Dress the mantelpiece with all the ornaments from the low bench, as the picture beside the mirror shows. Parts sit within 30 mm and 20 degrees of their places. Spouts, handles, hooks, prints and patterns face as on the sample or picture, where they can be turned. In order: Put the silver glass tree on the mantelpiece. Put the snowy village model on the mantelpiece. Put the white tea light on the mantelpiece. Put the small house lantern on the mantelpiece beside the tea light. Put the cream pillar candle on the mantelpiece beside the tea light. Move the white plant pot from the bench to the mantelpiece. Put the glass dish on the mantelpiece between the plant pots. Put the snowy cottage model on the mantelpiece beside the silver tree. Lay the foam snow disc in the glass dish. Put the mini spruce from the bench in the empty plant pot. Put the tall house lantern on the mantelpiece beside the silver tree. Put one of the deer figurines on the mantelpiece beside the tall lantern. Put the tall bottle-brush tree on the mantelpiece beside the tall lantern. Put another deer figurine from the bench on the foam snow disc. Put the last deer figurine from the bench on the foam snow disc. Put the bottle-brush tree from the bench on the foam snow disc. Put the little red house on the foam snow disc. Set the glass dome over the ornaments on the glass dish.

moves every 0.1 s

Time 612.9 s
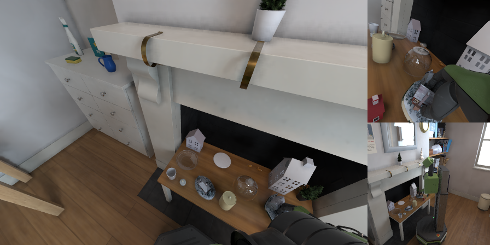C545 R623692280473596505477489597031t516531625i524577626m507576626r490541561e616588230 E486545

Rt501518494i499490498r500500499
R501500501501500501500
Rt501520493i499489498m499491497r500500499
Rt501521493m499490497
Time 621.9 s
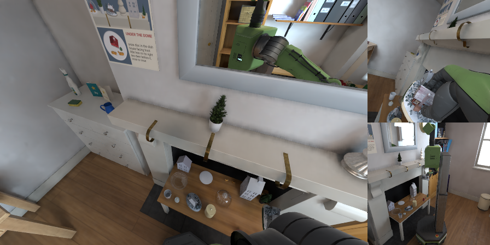C545 R607678261452584525447450568029t514531624i524575625m508575625r489543555e613589223 E486545

B501500451
R501499499 B501500445
B501500439
B500500435
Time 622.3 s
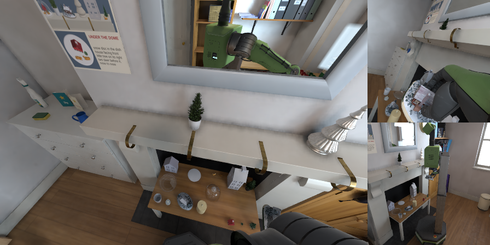C545 R607678261452584525447450568029t514531624i524575625m508575625r489543555e613589223 E486545

Rt506536484m498482493 B501500431
B501500428
B501500424
B501500421
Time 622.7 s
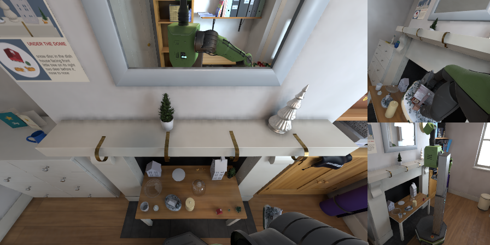C545 R607678261452584525447450568029t516531625i524575625m506575625r489543555e613589224 E486545

B501500419
B501500418
R500499499500500501500 B501500417
B501500416
